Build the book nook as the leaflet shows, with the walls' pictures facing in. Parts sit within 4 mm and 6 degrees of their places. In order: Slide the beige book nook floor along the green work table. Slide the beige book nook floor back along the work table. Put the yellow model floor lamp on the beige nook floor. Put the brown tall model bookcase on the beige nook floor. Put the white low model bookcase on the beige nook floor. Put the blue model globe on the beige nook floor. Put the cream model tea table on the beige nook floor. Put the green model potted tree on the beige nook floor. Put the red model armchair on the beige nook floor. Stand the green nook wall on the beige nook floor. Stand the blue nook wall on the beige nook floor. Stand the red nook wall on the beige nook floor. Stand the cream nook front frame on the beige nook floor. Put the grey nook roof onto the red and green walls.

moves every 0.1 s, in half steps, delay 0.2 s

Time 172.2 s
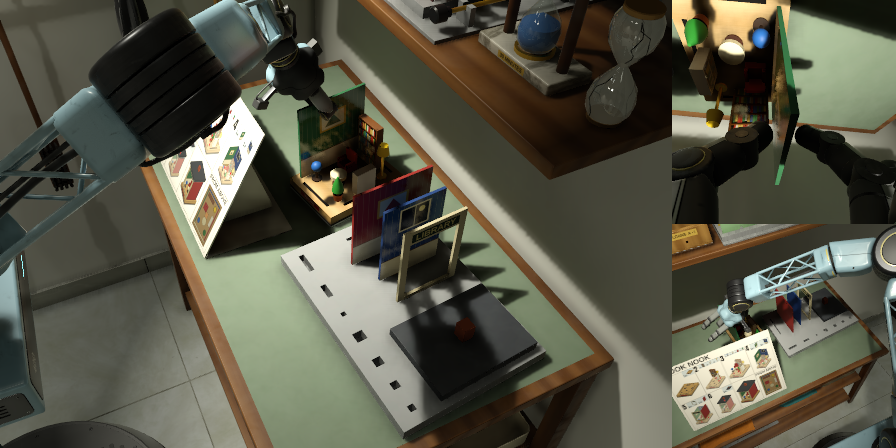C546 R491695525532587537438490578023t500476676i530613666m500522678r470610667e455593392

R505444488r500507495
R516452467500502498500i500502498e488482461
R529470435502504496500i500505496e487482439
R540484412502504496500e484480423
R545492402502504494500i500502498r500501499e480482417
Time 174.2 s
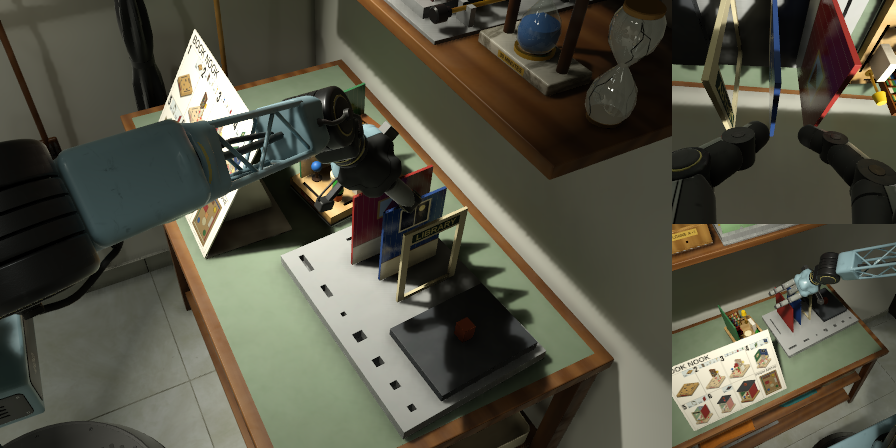C546 R526685451548578540445492583026t500474676i530624657m500524678r470623659e436587333

hold
hold
R508512504t500501500m500499500r500502498
R516526509500500502500t500504500m500496500
R521536513e532528510
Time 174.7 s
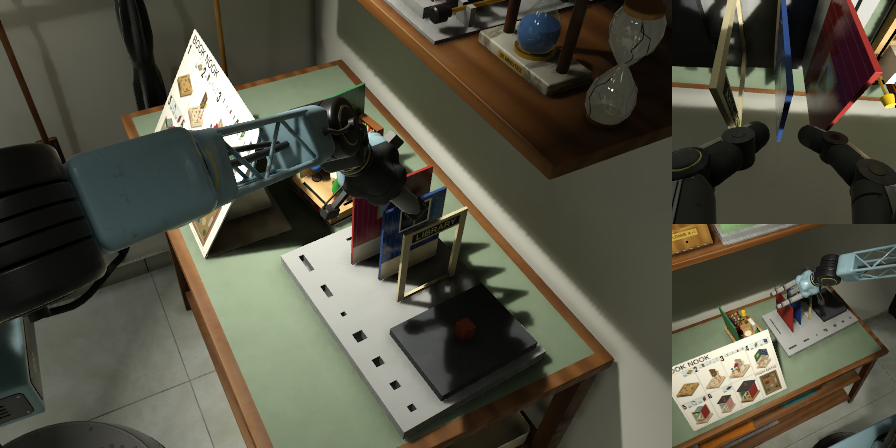C546 R527687450549578539445492583026t500474676i530624657m500524678r470623659e437587333

R521536513502502502500t500504500m500495500
R517528511t500504500m500495500
R514518509500500500500t500504500m500495500
R506508504t500504500m500495500
R502504500t500504500m500495500
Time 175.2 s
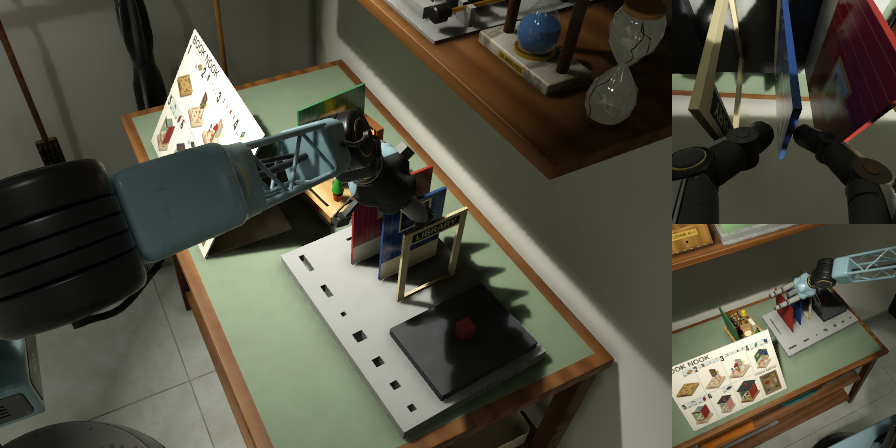C546 R532695453548578540446491584016t500478676i530624657m500518678r470622660e443593336

Rt500504500m500495500
Rt500504500m500495500
Rt500504500m500495500
Rt500499500m500499500
Rt500506497i500497502m500489494r500501499
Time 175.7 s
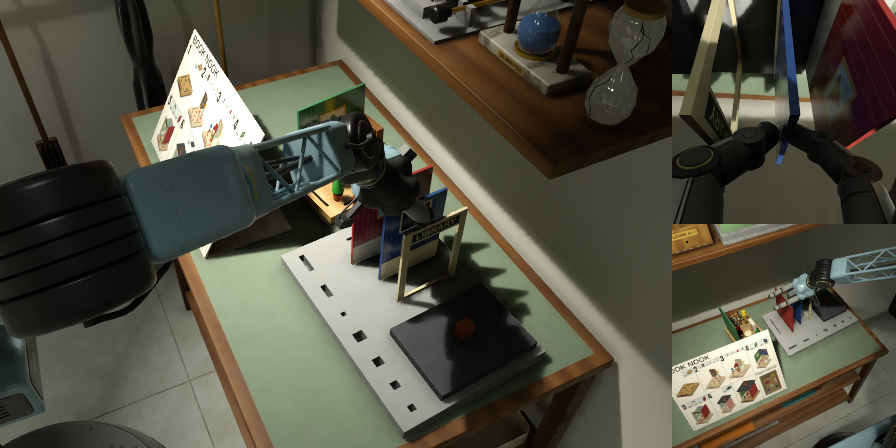C546 R533696454548579540446491583004t500484676i530624657m500511678r470622660e445594336

Rt500514493i500493506m500478488r500498502
Rt500519491i500492506m500472484r500494505
Ri500492506r500492506
R500496500i500492506r500491507
R500484500i500492505r500493505
R500470500i500492505r500493504
R500460500i500492505r500496502e488490493
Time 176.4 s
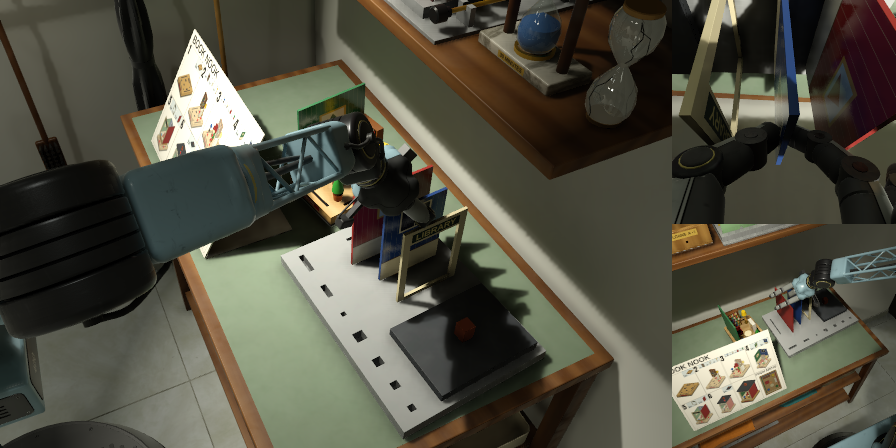C546 R533696454548579540446491583000t500486675i530614665m500509677r470613666e445594336

R504458500500504500500i500492505r500495503e490490496
R522460501504514500500i500492505r500493504
R542462506508524502500i500491504r500493504
R556472509512532503500
R560482509514536503500i500495502r500497501
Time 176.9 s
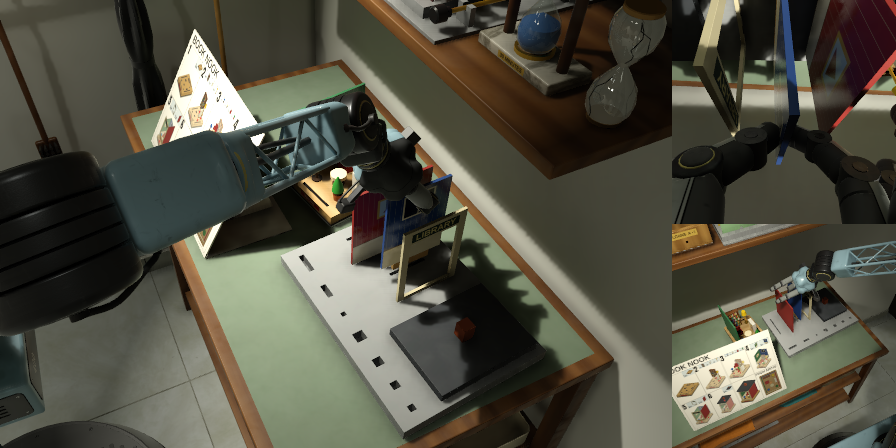C546 R535687454549578538449490586000t500486675i530602673m500509677r470604672e442591336

R560492509516536501500e516496545
R560496509516536501500m500474486r500497501e520504541
R558502507518536501500r500496502
R554504509518536501500
R548506510520536501500
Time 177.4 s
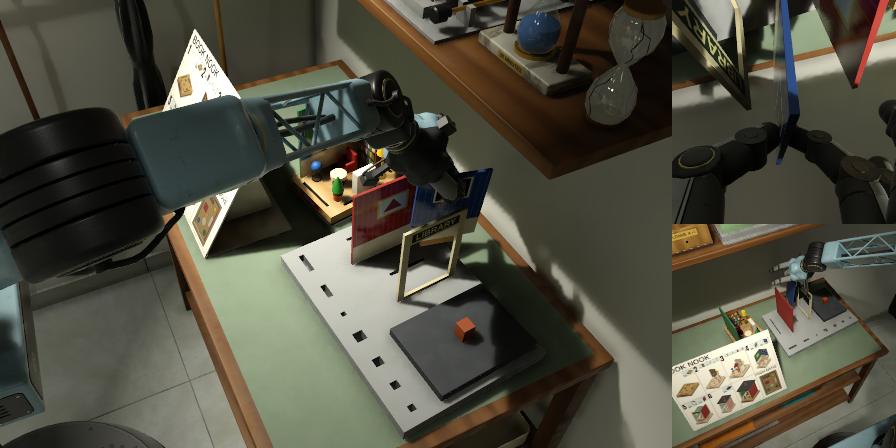C546 R550683456558575531478477595000t500486675i530594676m500509677r470598675e446589347

R543506514520534501500e520512533
R531506518522532501500e521514529
R521506521522532501500e517512527
R507500528524532501500e511504529
R492498536524532501500e507500528
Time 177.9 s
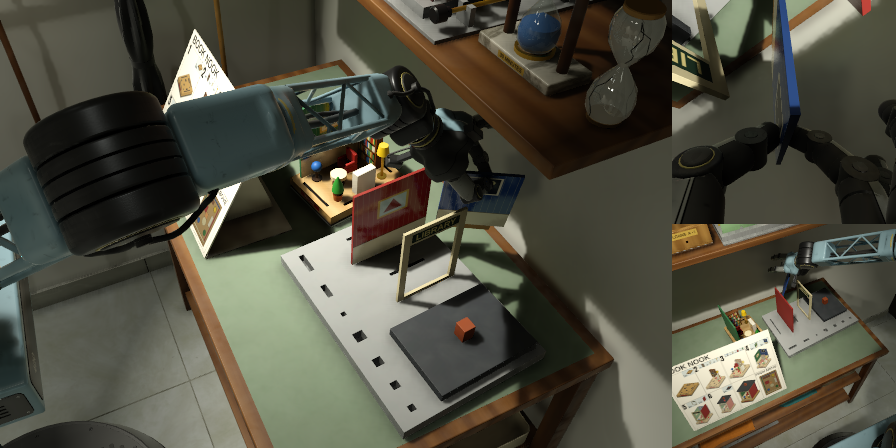C546 R563684459565572525508460591000t500486675i530594676m500509677r470595677e451592356

R474494543524530503500
R457492552524530505500
R443488563522530507500
R430490577520530507500e499488554
R426496584512530507500e504494570
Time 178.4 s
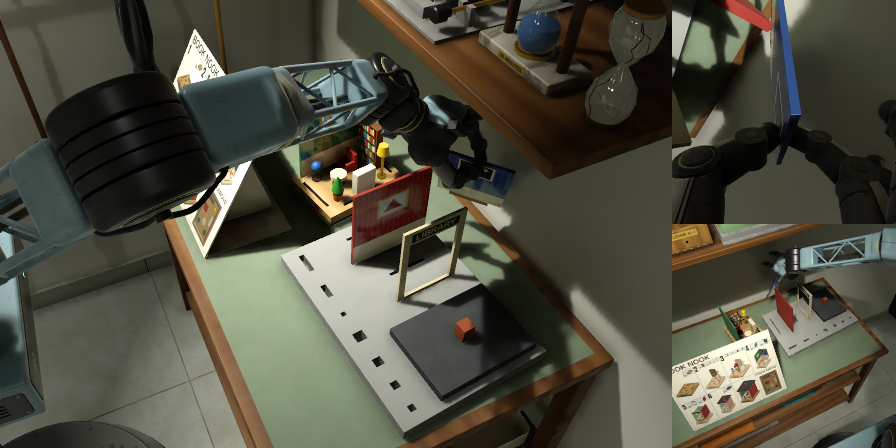C546 R559683469570569521534443575000t500486675i530594676m500509677r470595677e453592364

R429502591504528506500e510504587
R437508593496524506500e519518597
R447514593490522505500e521528607
R460516588486520503500e516532617
R468518586484518501500e508536623
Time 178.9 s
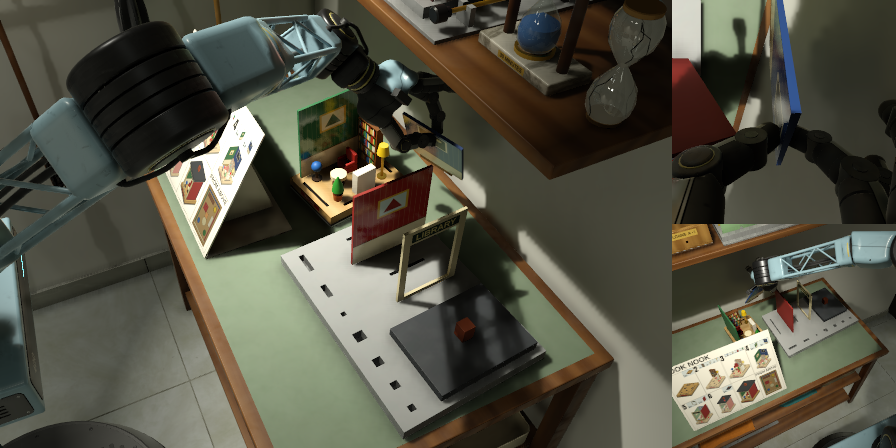C546 R541683490570571509554440559000t500486675i530594676m500509677r470595677e454592383

R474516583482516499500e504542624
R478514583478514501500e500548626
R480512585476512503500e493554632
R480508585476512505500e485560631
R480500579474510509500e478562627
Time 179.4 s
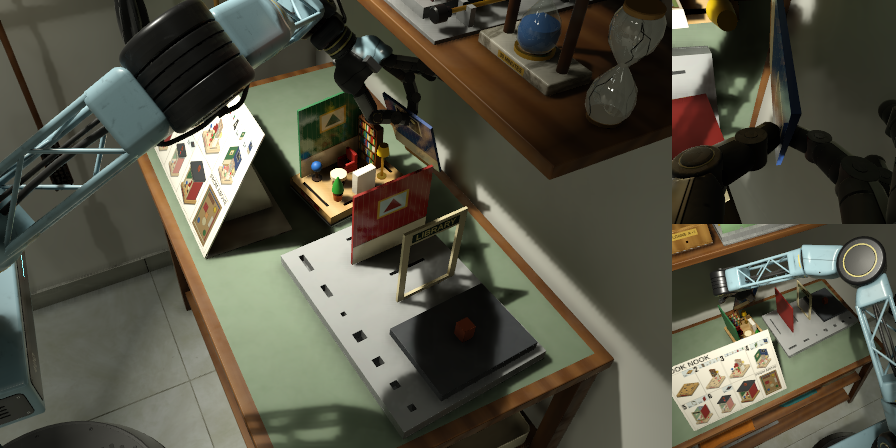C546 R533687512568572487565450558000t500486675i530594676m500509677r470595677e457602414

R480494573471508511500e472568625
R479490565473504513500
R479490557477502513500
R482488549479502513500
R484494541481502513500
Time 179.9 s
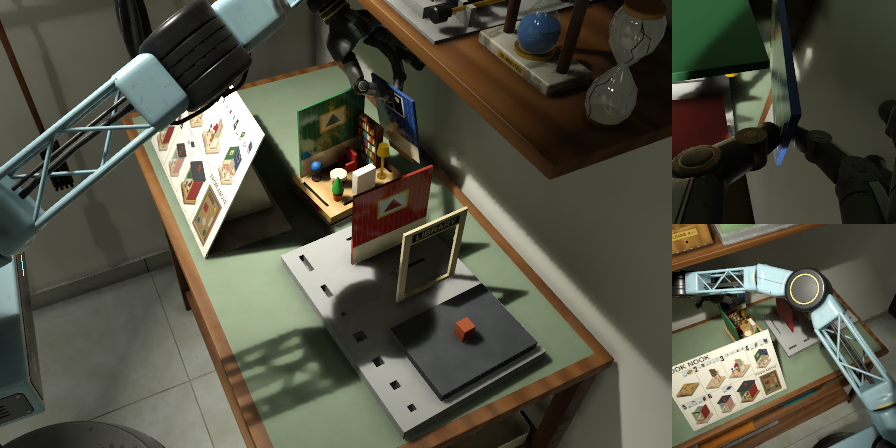C546 R528687531559572465573471562000t500486675i530594676m500509677r470595677e451619447

R486502537483502513500
R489502529486502509500
R491502518490500505500
hold
R502496496500500498500
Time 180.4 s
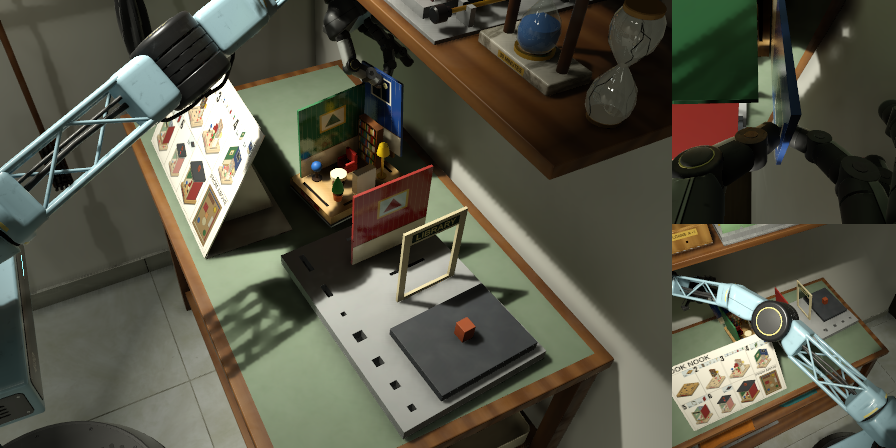C546 R523686542549573452577490563000t500486675i530594676m500509677r470595677e439636471

hold
hold
R502500490
R505500478
R505502472
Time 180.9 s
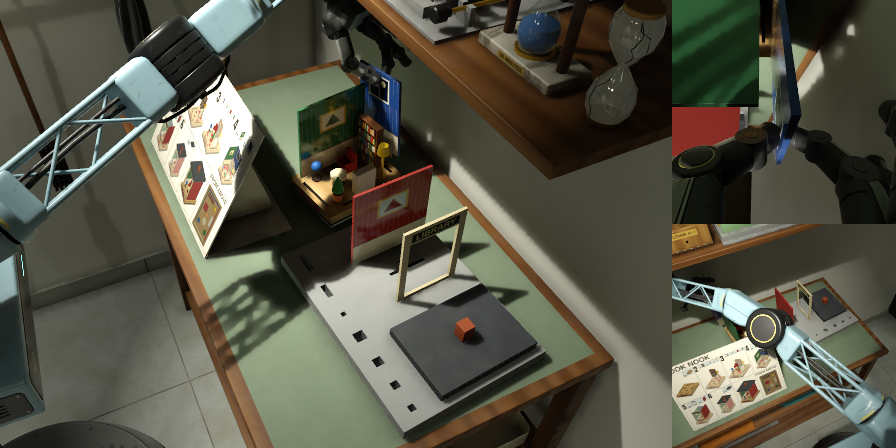C546 R523686543549572451577492564000t500486675i530594676m500509677r470595677e437638473

R501504472502500500500
R497508476
R495506478e522480465
R495506488
hold
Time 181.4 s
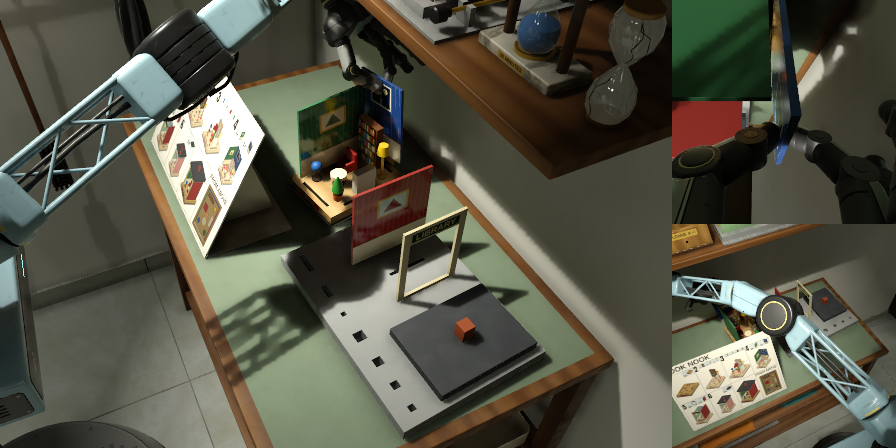C546 R523687537549572451577491564000t500486675i530594676m500509677r470595677e443630464

hold
hold
hold
hold
hold
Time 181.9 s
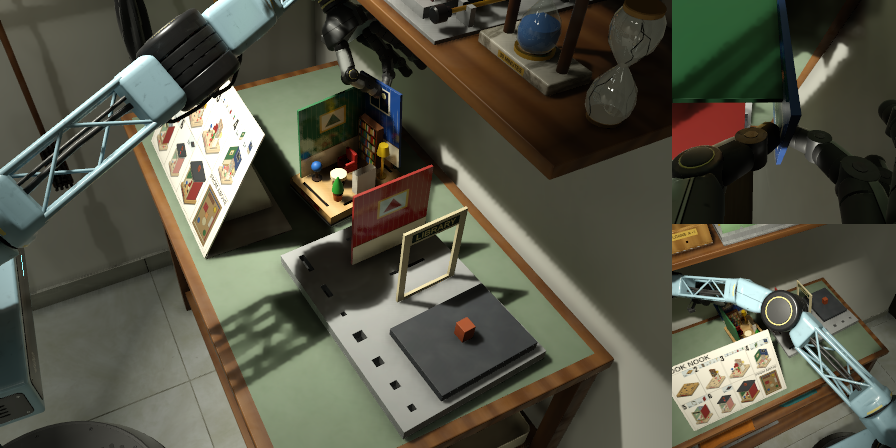C546 R523688535549573451577491564000t500486675i530594676m500509677r470595677e445629462

R502500498
R504502496
R502506496
R500508500
R496508504
R494504506500498498500
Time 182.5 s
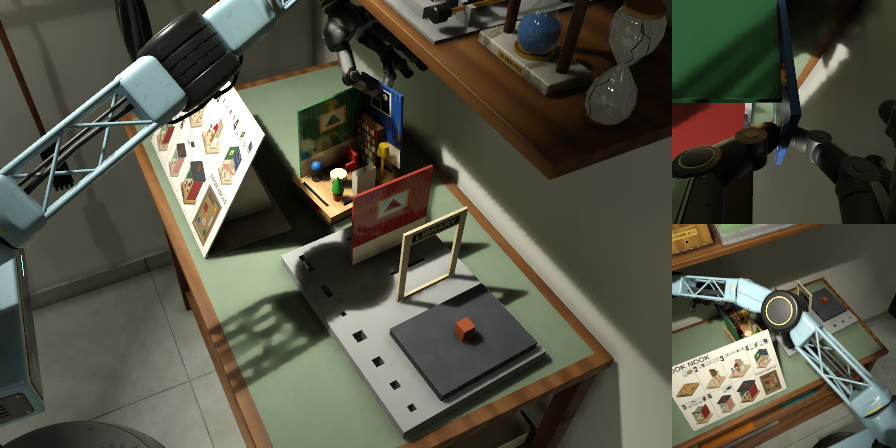C546 R523689535549573451577491564000t500486675i530594676m500509677r470595677e445629462

R494502506
R498502502
R500506498502500502500
R504508492506500502500
R509510486508500504500
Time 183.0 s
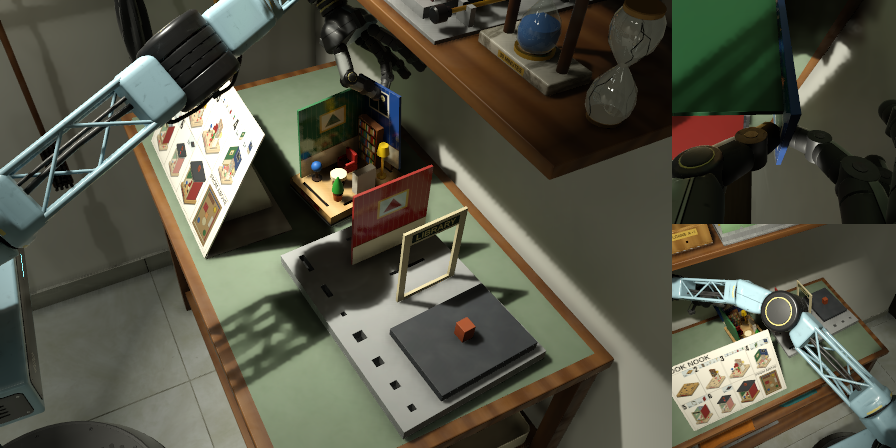C546 R522690536550572452576490564000t500486675i530594676m500509677r470595677e445630462

R511514485508500506500
R511516485508500506500
R509514486508500504500
R504508490
R500504496502500502500
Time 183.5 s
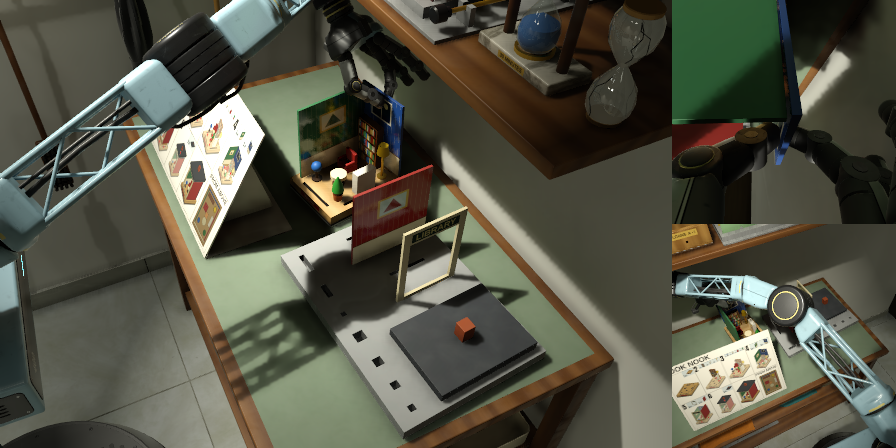C546 R524694533547577456576490564000t500486675i530594676m500509677r470595677e449628457

R500504500
hold
Rt500513494m500480490
Rt500505498m500493497
R500502500t500499500m500500501
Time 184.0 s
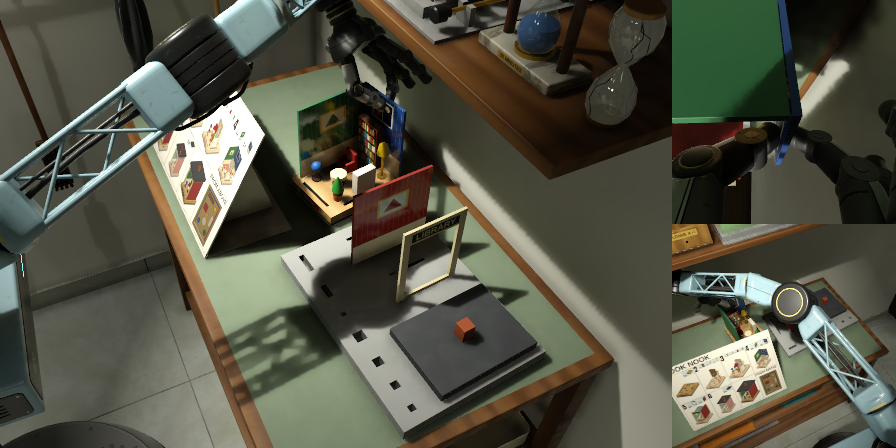C546 R525695532546578458577489563000t500486675i530594676m500509677r470595677e450627454

Rm500501500
Rt500499500
Rt500499500m500500499
Rt500497500m500502499
Rt500492500i500510495m500509499r500510495
Rt500488500i500517491m500512500r500517491
Rt500491501i500517491r500521487
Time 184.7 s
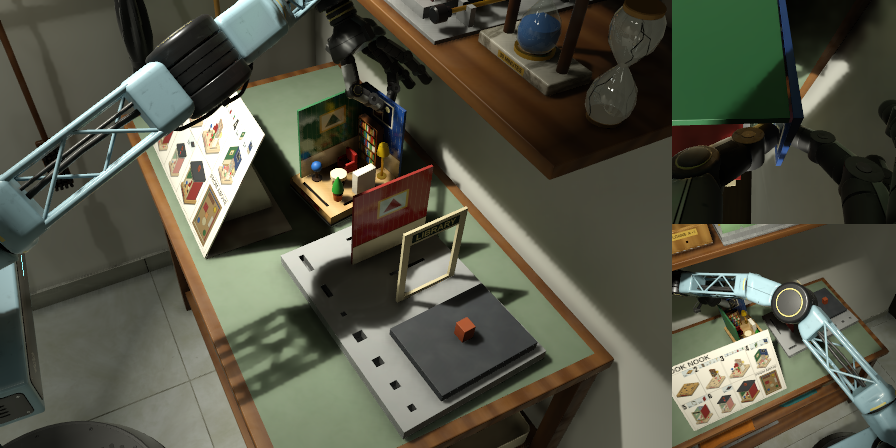C546 R525695532546578458577489563006t500483675i530594676m500513677r470595677e450627454

R496488504t500497501i500516489m500503501r500518487
R489472515t500498501i500514489m500502501r500512491
R481458521t500500501i500511491r500508493e485496515
R473454521500500498500r500505496
R470466502502498496500i500504497
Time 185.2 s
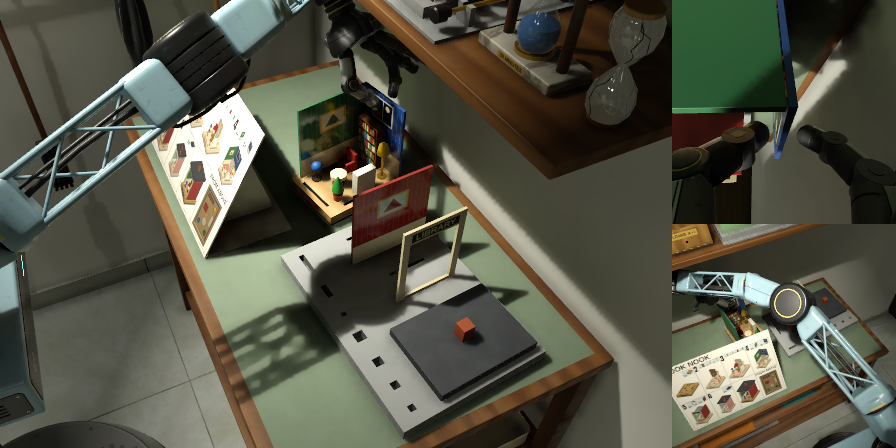C546 R523691534546578458577489563026t500474676i530619661m500523678r470621660e449627456

R463482480504498492500r500504496
R458496462504496490500r500502498
R454502456506496490500e516438429
R449506447508496492500r500503497e516440421
R447510437508494494500e512440417
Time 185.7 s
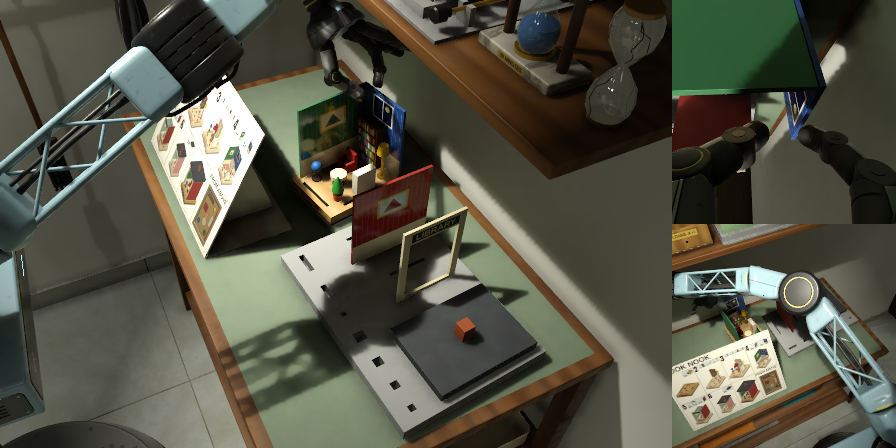C546 R513686530553576462574481565026t500474676i530625657m500524678r470622659e449613445

R448514423508492500500e511438406
R446516413510490508500e511440392
R459518408509488518500e516452385
R476520415509486528500e522472385
R494524428506484536500e527494395
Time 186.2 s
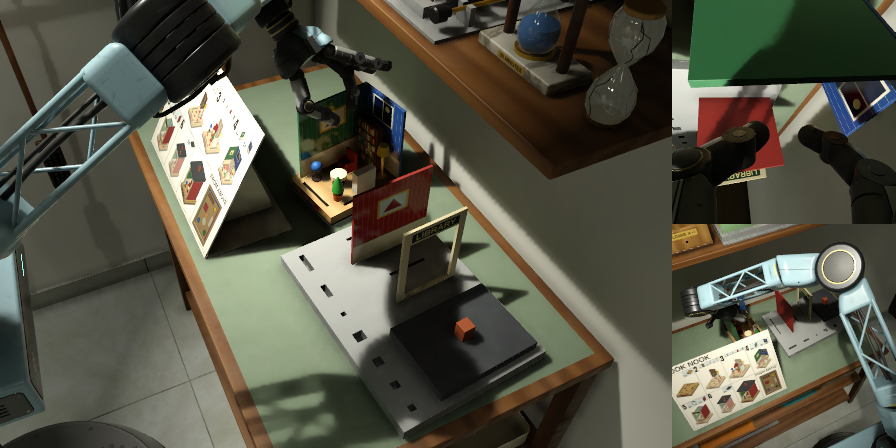C546 R500690510555579473568477570026t500474676i530625657m500524678r470622659e452598419

R503528436502482538500e531512409
R509530442500480536500e534526422
R511534446498480536500e536534430
R511536446496480534500e533540438
R509536448496478534500
